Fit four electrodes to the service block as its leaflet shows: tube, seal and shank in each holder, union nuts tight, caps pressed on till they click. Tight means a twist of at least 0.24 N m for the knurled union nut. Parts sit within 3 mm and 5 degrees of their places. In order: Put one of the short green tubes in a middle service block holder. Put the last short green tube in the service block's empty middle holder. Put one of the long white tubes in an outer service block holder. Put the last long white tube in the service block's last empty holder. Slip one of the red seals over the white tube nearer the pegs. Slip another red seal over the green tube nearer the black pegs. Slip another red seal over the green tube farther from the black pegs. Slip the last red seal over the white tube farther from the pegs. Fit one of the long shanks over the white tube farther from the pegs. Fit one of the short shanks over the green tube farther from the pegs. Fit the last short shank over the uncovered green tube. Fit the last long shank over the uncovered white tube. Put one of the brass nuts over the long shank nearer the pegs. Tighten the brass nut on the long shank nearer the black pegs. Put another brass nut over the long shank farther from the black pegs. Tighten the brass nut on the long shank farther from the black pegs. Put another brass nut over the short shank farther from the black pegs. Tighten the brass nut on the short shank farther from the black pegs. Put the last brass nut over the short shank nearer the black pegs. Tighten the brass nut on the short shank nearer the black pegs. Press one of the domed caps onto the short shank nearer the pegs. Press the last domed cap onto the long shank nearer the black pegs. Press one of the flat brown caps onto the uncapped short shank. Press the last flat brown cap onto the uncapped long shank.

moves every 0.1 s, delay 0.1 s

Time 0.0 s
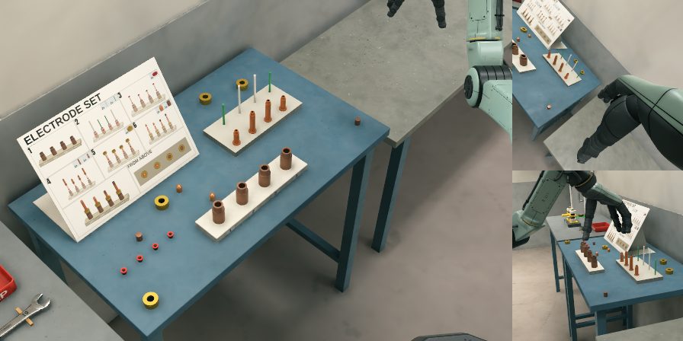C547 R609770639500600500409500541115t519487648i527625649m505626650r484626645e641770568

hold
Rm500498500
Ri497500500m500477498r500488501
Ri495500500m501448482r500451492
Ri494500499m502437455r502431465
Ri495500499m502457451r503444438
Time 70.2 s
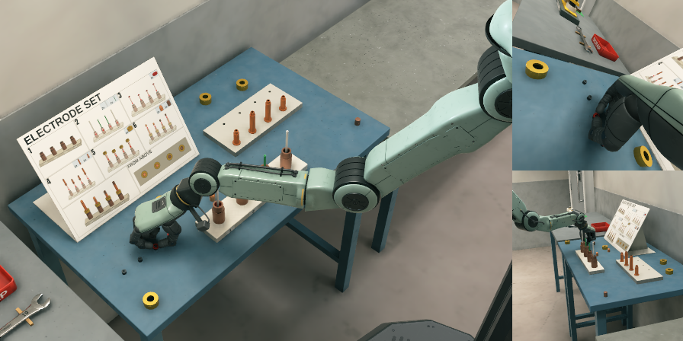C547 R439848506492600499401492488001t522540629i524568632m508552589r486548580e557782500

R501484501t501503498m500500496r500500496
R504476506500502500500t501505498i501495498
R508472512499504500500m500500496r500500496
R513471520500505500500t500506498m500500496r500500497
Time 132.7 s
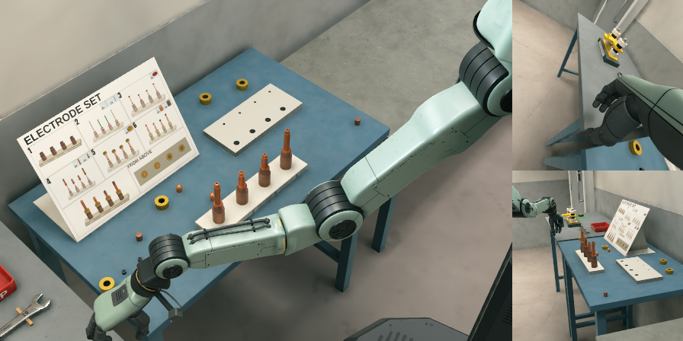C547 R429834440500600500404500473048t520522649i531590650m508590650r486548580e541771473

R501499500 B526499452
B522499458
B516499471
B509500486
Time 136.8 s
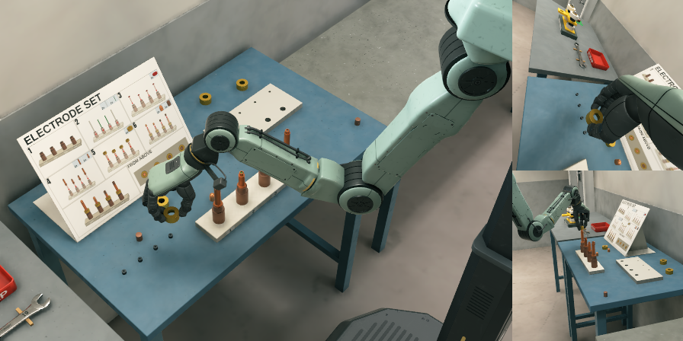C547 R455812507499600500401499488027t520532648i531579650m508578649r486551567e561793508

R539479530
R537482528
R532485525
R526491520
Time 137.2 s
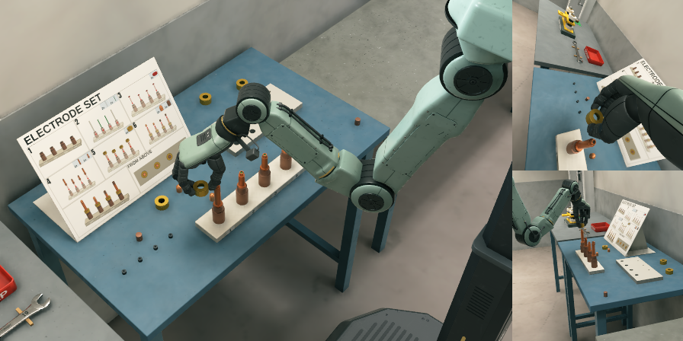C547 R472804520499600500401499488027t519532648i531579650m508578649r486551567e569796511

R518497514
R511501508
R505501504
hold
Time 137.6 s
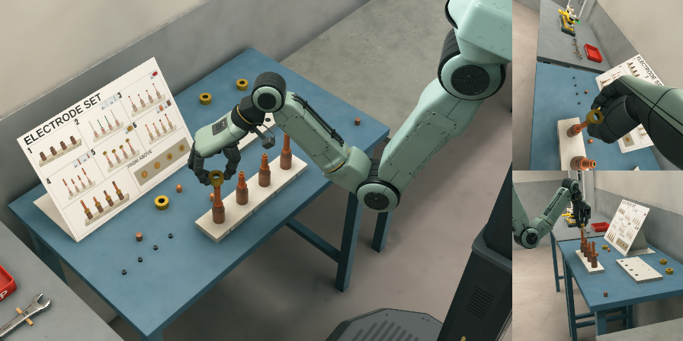C547 R479802525500600500401500488027t519532648i531579650m508578649r486551567e573797513

R499500500
hold
R500501500
R500505501
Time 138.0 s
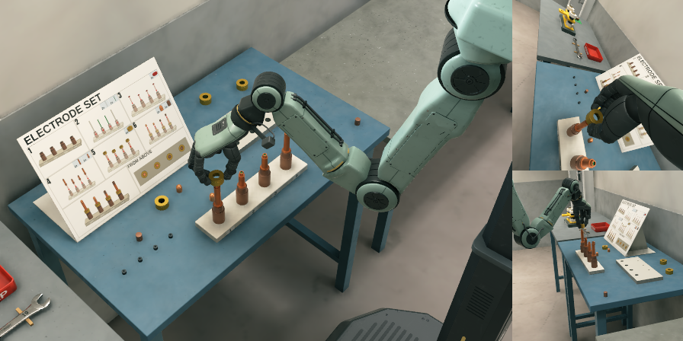C547 R479803525500600500401500488027t519532648i531579650m508578649r486551567e573797513

R500508501t503518495i498489497r500501500
R500508500
R501508500500499500500
R501509500500495500500
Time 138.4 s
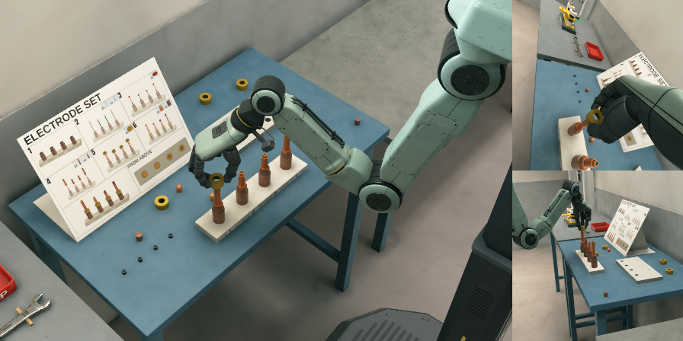C547 R479806525500600500401500488027t520532648i531579650m508578649r486552567e575798513

R500512500500491500500
R500515500500487500500
R500516500500484500500
R500517501500483500500
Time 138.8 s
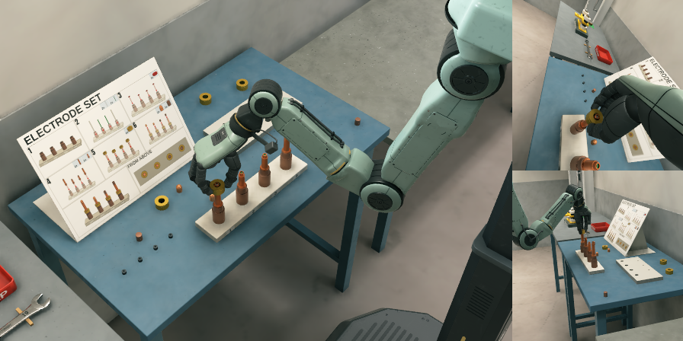C547 R479812525500600500404501472027t520532648i531579650m508578649r486552567e576798513

R500517501500483500500
R500516500499483501500
R500515500499483500500
R500514500500483500500
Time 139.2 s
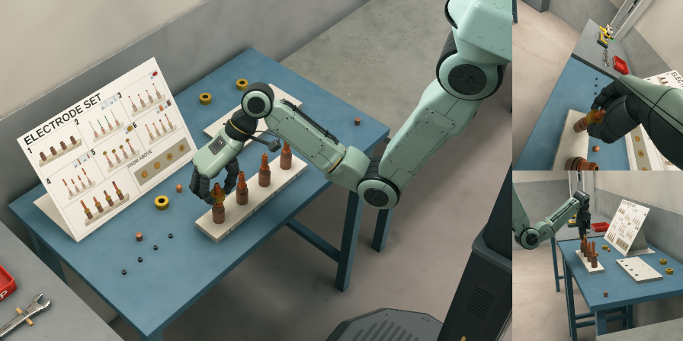C547 R479819526500600500415500447027t520532648i531579650m507578649r486552567e575797515

R499512500500484500500
R500511500500486500500
R500508500500490500500
R500506500500495500500
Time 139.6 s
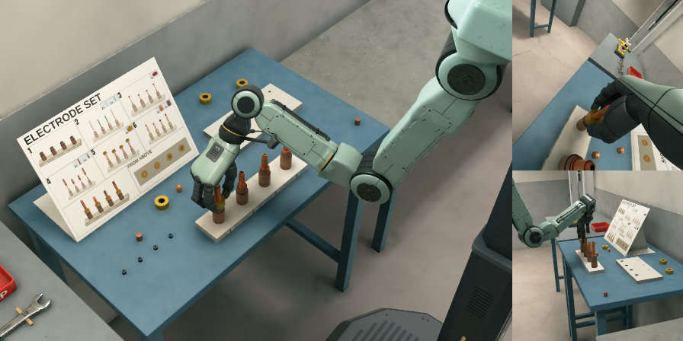C547 R478825525500600500430500429027t520532648i531579650m507578649r486552567e571796518

R500504500500498500500
R501502500
hold
hold
R501502500500518499500
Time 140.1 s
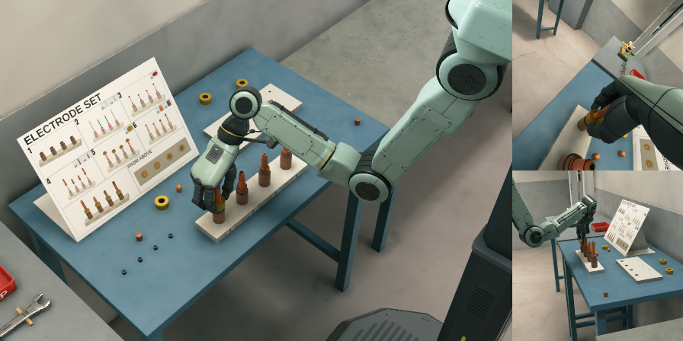C547 R478826525500600500432500427027t520532648i531579650m507577649r486552567e570795518

R501502500500535499500t501515496i498490497m501494498
R501502500501539500500m501495499
R501502500501538500500t502514497i498491498m501495499
R501502500500537500500t503514497i498492498
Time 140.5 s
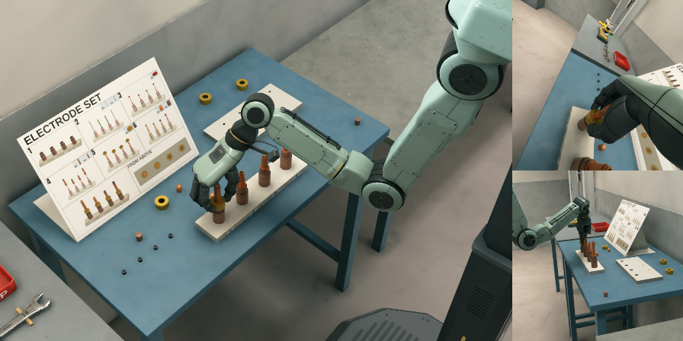C547 R478826525501600500409500459027t519532648i531578650m508578649r486552567e579798513

R501502500500535501500t503513497m500495498
R501502499501534500500
R500502499501533500500
R500502499501533500500
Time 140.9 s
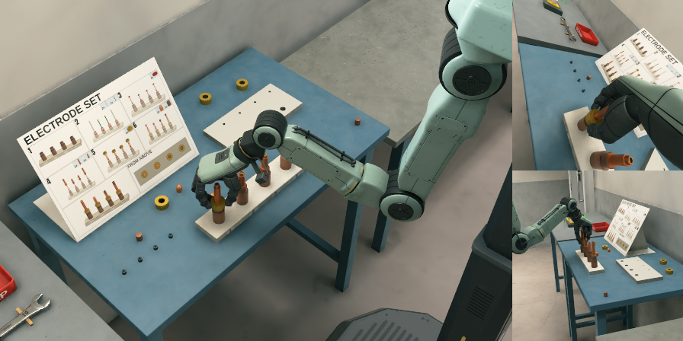C547 R479826525500600499401500512027t519531648i531578650m509578649r486552567e587800508

R500502499500534500500t503513497m500496499
R500502499500535500500
R500502500500535500500i499493498
R499502500501536499500t502506499i499497499m500498499
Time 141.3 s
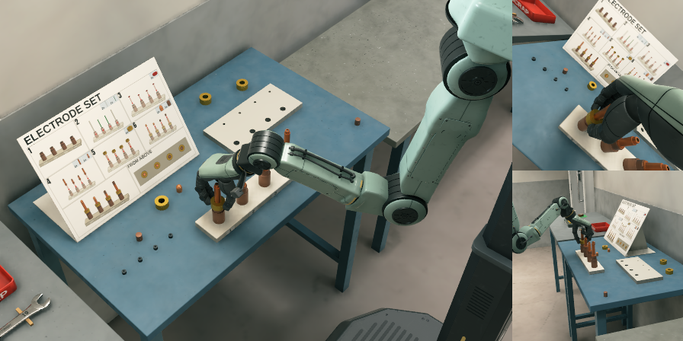C547 R479826525500600499420500560027t519531648i531578650m508578649r486552567e586800505

R499502499501538499500t499500500i499500500m500500499
Rt500499500i500501500m500501500
R499501500500490500500i500501500m500501500
R501500500500469500500t501499500i500501500
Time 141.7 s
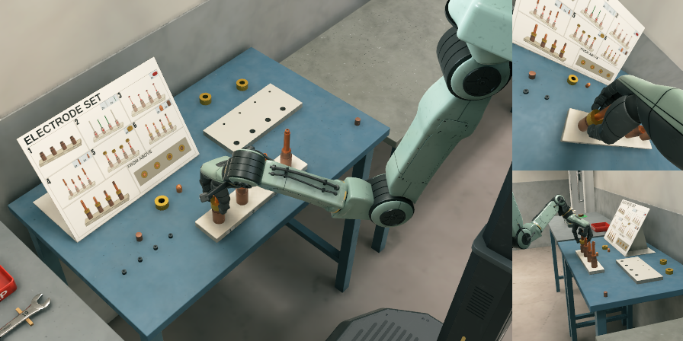C547 R478827525500600500455500589030t518530649i530579650m508579649r486552567e577799503

R502499501500464500500t500499500i500502500m500501500
R501499501500464500500t500496500i500505500m500504500
R499499500500466501500t500497500
R499499500499467501500i500503500m500503500r500499501
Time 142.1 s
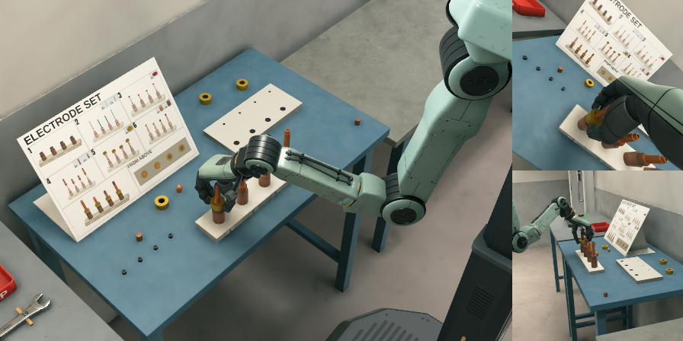C547 R479827525501600500417501556035t519528649i530582650m508581649r486552567e585800505

R500500500499467501500m500502500r500498506
R501499500499467501500
R501499501500467500500r500499507
R500500501500467500500t500501500m500501500r500499506
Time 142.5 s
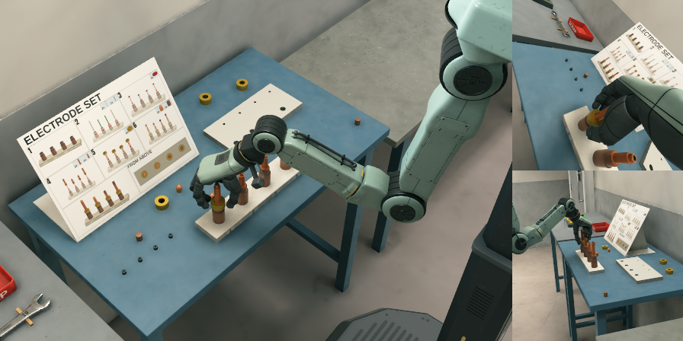C547 R479826525500600500400500508040t519526649i530585650m508585649r486550572e586800508

R499500500499466500500r500499505
R499499500499464500500t500502500i500499500m500499500r500499503
R500499500499462500500t500505500i500496500m500496500
R500499500499463499500t500505500r500500501
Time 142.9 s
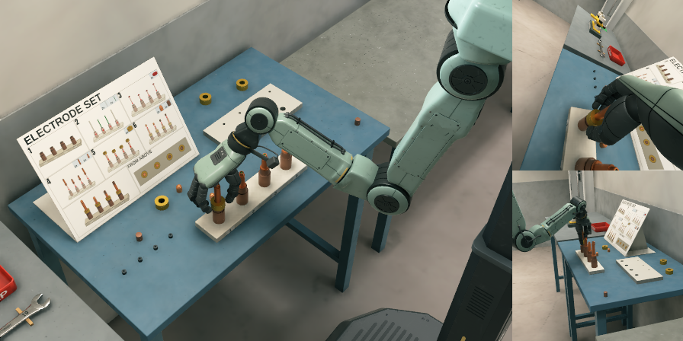C547 R478826525500600501410500456039t519527649i530585650m508585649r486548579e579798513

R500499501499476499500t500504500i500496500m500496500
Rt500499500i500496500m500496500
Ri500501500m500496500
Ri500501500m500496500
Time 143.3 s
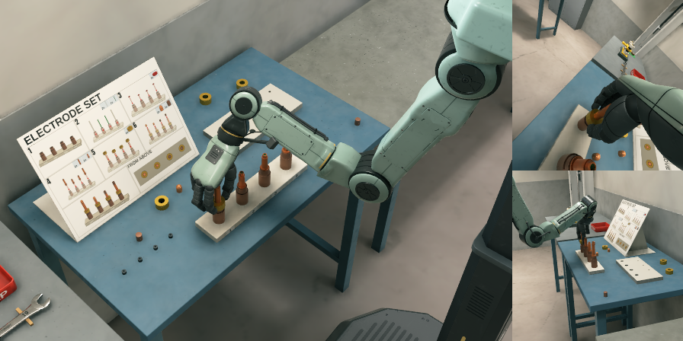C547 R478826525500600500432500427031t520530649i531581650m508580649r486548580e570795518

R500500500500503500500t500505500i500498500m500499500
R500501500500518500500t501509498i500495499m500498498r500500497
R501501500500533500500t500507499i500496499m500499499r500500496
R501500499501538500500t501507498m500498499
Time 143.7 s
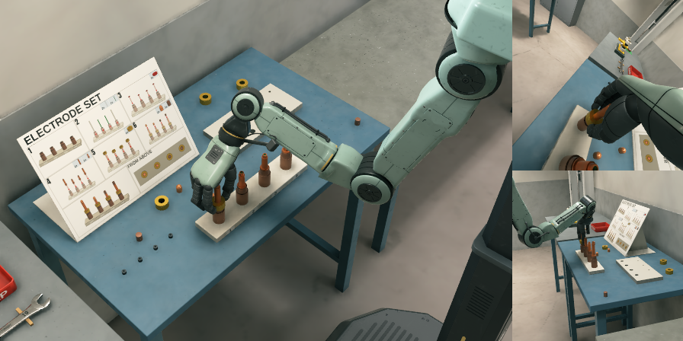C547 R478826525500600500424500435029t519531649i531580650m508579650r486548579e573797517

R501500499501537500500t502508498i499496499m499496499r500500497
R500500499500536501500t503509498i499495499r500500497
R500500499500534501500t503510498i499494499m500494498r500500497
R500499499501533500500t503512498r500501497
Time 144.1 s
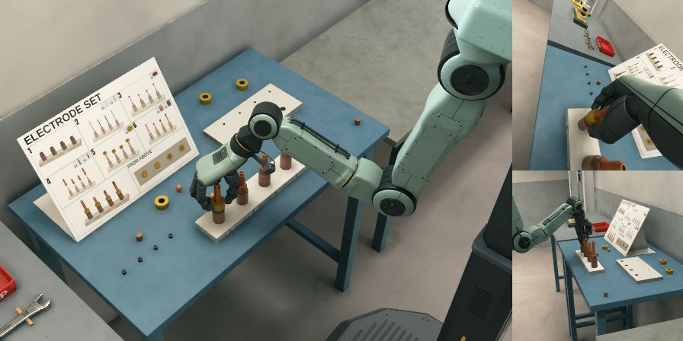C547 R479826525501600500401501487028t518532648i531580650m508579649r486548574e584800510

R500499499501533500500r500501497
R499500499501534501500i499494498r500501497
R499500499500534501500t503512497r500501497
R499500499500534500500
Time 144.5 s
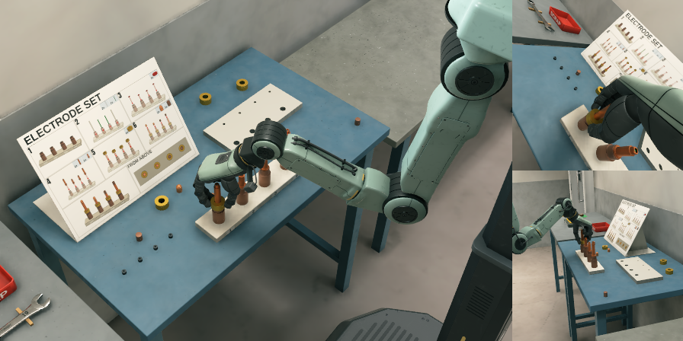C547 R479826525500600500407500537028t518532649i531579650m508579649r486550570e587801506

R499500499501534500500i499494499r500501498
R499499499501536500500t502506499i500497499m500498499r500501500
R499499500500538500500t500500501i500501500m500501500r500499501
Rt500499500
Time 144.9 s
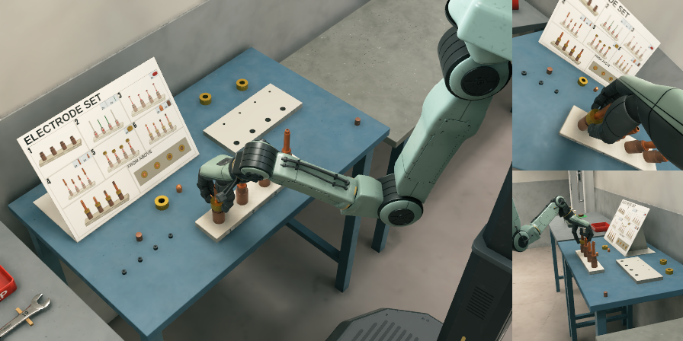C547 R479826525500600500439500579028t518532648i531580650m508579649r486551568e582800504

R498500500501489499500i500501500m500501500
R499500500500468499500t501500499i500501500m500501500
R501499500500464500500t501499500i500502500m500502500
R501499501500465501500t500497500i500504500m500504500
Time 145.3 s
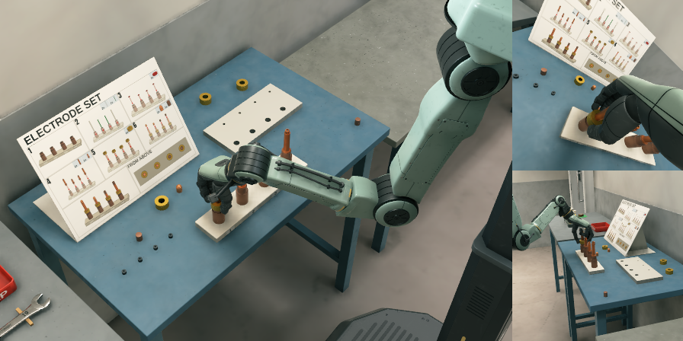C547 R478827525501600500435501576032t518529648i531581650m508580649r486550569e581800504

R500500500500466501500i500503500m500503500
R499500500500467501500m500503500r500500504
R500500500499467500500t501499500i500501500r500499507
R500499500499467500500r500499507
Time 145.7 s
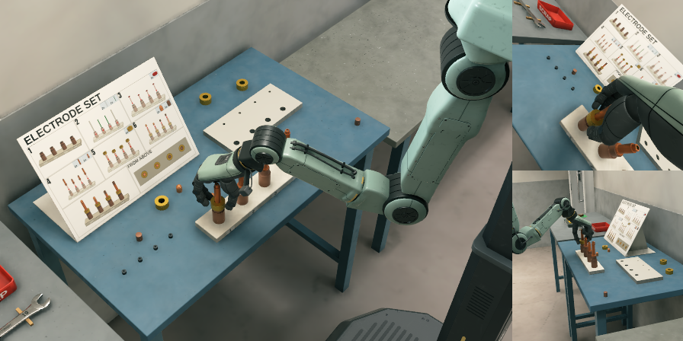C547 R478827525500600501406500533038t518527648i531584650m508584649r486549570e587801506

R500499501500467501500r500499506
R500500501499467500500
R500500500499465500500r500500502
R500500500499463500500t500502500i500499500m500499500
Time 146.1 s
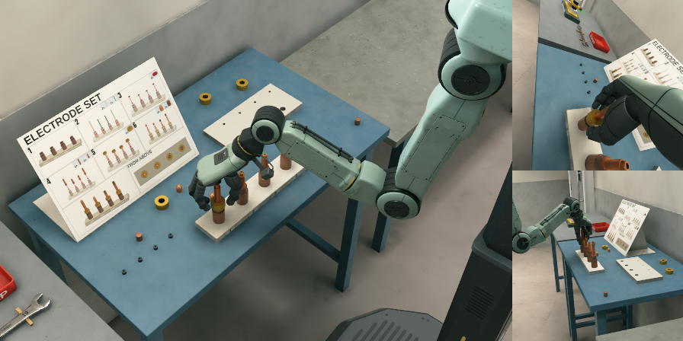C547 R478826525500600500402500482039t519526648i531585650m508585649r486548579e583800510

R500500500500462499500t500505500i500496500m500496500r500500501
R500500501500463499500
R500499501499476500500t500504500i500496500m500496500
R500499500t500504500i500496500m500496500
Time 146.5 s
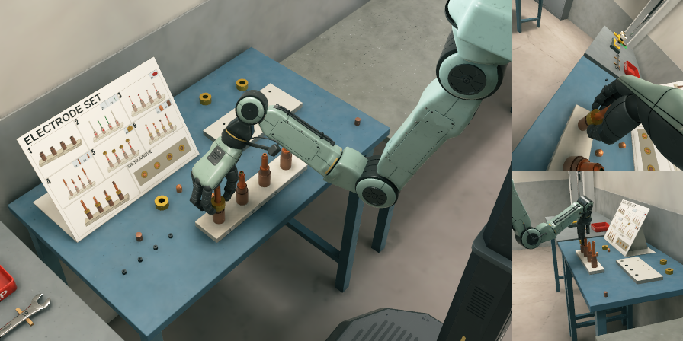C547 R479827525500600501427500432032t519530648i531582650m508582649r486548580e572796517

Rt500499500i500496500m500496500
Ri500501500m500499500
R500500500500503499500t501505499i499499500r500500499
R500500500500518499500t501511498i499496499m500497499r500500497
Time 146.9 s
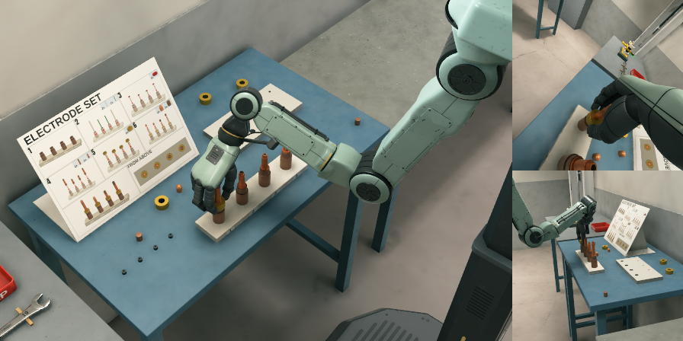C547 R478826525499600500432500427031t519530649i531580650m508579650r486548580e570796518

R500500500500533500500t501509499i500496499r500500496
R501500499500538501500t501509498i500496499r500500496
R500500499500537501500t502510498i499495499m499496499r500500496
R500500500500536500500t503511497m499495498r500500497
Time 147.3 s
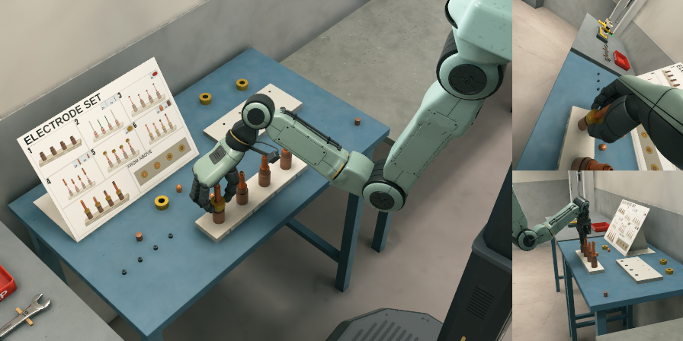C547 R479826525500600500408500460028t518532649i531580650m508579650r486548576e579799513

R500500500501534500500t503512498i499494499r500501497
R499500499501533500500i499494498r500501497
R499500499501533501500t502511497r500501497
R500500500501533501500
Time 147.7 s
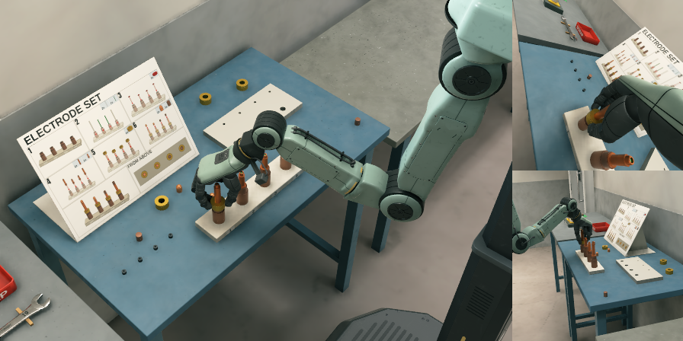C547 R479826525501600499401501512027t519532649i531579650m508578649r486549571e586800508

R499500500500534500500r500501498
R499500500500534500500
R499499500501534500500t502511498r500501498
R499499500501536500500t501506499i500498499m500498499r500501500
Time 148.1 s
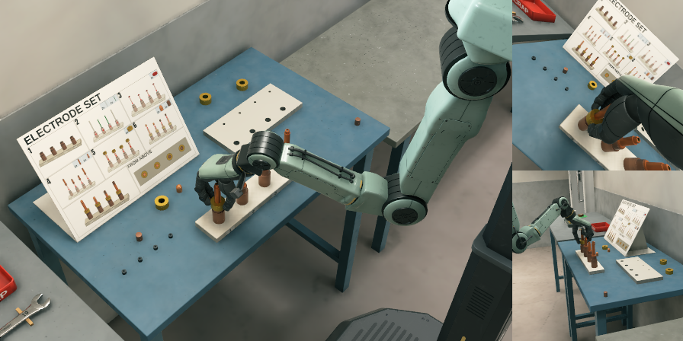C547 R479827525500600499420501560027t519532648i531579649m508578649r486550569e586800505

R499500500501538500500t500501500i500501500m500501500r500499501
R499499500t501500500
R499499500500489499500t501500500i500501500m500501500
R500500500500468499500t501499500i500501500m500501500
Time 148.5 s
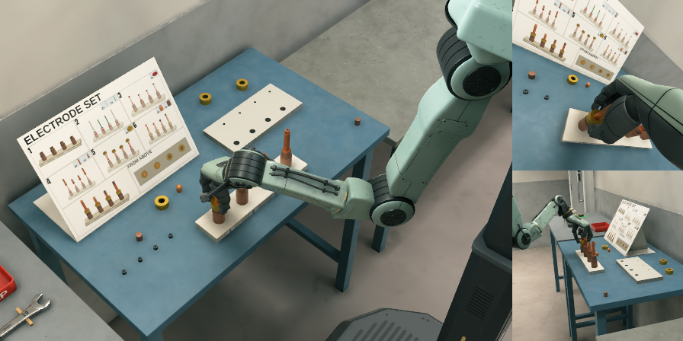C547 R479827525500600500455500589030t518531648i531580649m508579649r486550569e577799503

R501500501500464500500t500499500i500502500m500502500
R500499501500465501500t499497499i500503500m500504500
R500500500500465501500m500503500
R500500500500466500500t500498500i500502500m500503500r500500503
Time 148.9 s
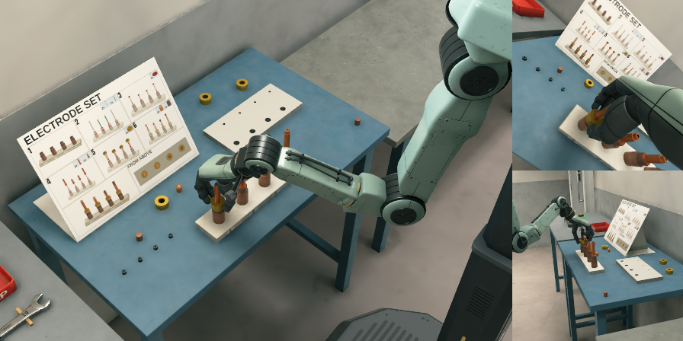C547 R479826525500600500417500556034t519529648i531582649m508582649r486549569e586800505

R500500500499467500500r500499507
R500499500499467501500i500501501r500499507
R500500501500467501500r500499506
R500501501500466500500t501500500i500501500
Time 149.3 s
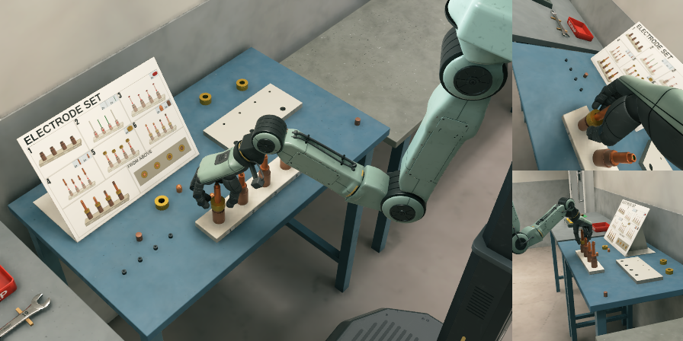C547 R479826525500600500400500508039t519527648i531585650m508585649r487548575e587800508

R500500500499465499500r500500502
R499500500499464500500t501502501i500497500m501499501r500500502
R499500500499461500500t500504500i500495500m501496500
R500499500499462500500t500505500i500495500m500495500
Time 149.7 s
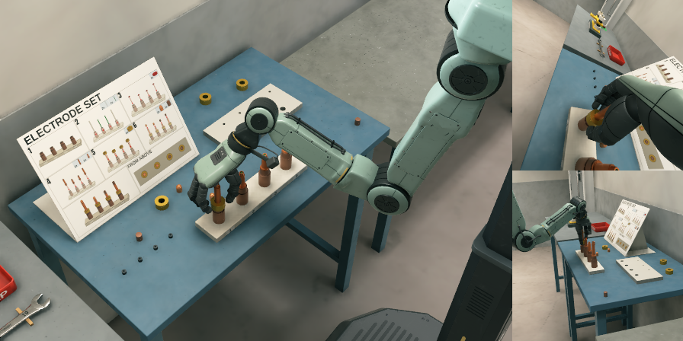C547 R478827525500600501410500456038t519527649i531585650m508585650r487548579e579799513

R500499501499477500500t500505500i500495500m500495500
R500499501500492499500t500499500i500495500m500495500
Rt500499500i499500500m500499500
Rt500506499i499497499m500499499r500501499
